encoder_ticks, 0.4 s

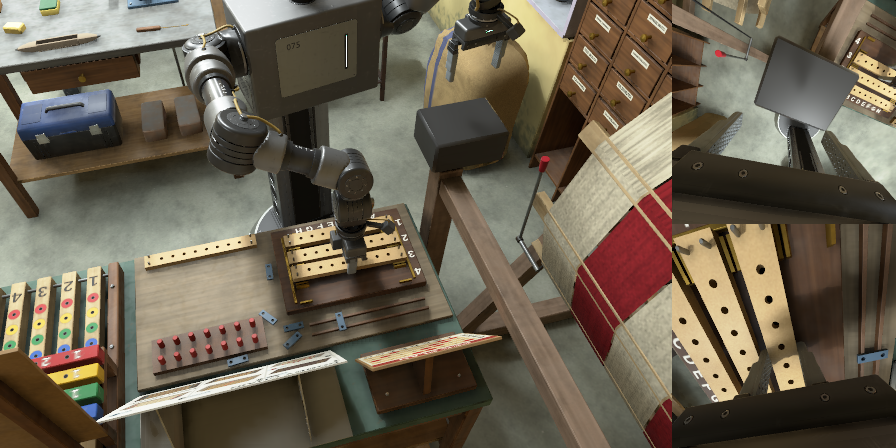R joints 101 10 -116 87 -68 12 -92, 553 -113 57, 0 -3 -100, 98 -20 0, 36. L joints 156 32 -123 115 -76 51 161, 409 264 395, 0 0 -100, -2 -100 0, 110. Torso joints 681. Base. Camera 1230 -436 1129, -58 25 -78, 42 91 -2
3198,2161,727,3042,1275,2182,1005,36,3822,2416,645,3353,1189,2628,3886,110,681,0,0,2048

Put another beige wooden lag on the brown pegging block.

3186,2172,728,3043,1291,2173,999,27,3822,2416,644,3353,1189,2628,3885,110,681,0,0,2048
